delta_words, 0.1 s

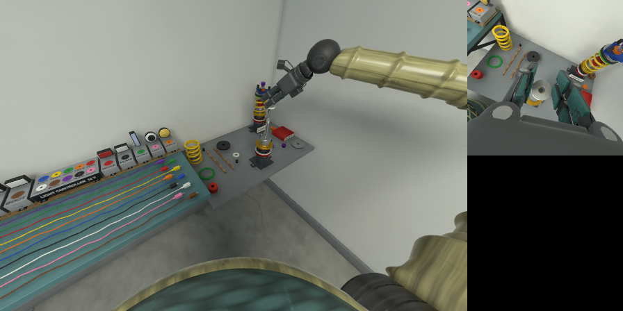R 153 263 644, -47 74 48, 70 -1 71, 38. Base. Camera 1342, 0 67 74, 100 0 0

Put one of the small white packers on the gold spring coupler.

R down 4 close 11 B500500500
